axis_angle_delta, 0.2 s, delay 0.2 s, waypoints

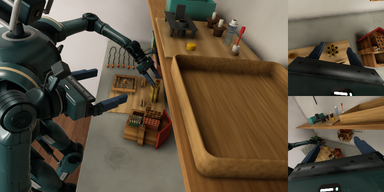R 341 -332 505, 78 62 -13, 61 -79 -7, 110. L 591 241 161, 62 -36 -70, -51 -86 -1, 73. Base. Camera 352 -792 822, 14 79 -60, 99 -10 11

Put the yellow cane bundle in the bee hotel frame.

right position: 0.0 0.0 0.0
left position: 0.4 0.8 0.0; rotation: 0.75 -0.66 -0.04 0.2
base: 0.0 0.0 0.0
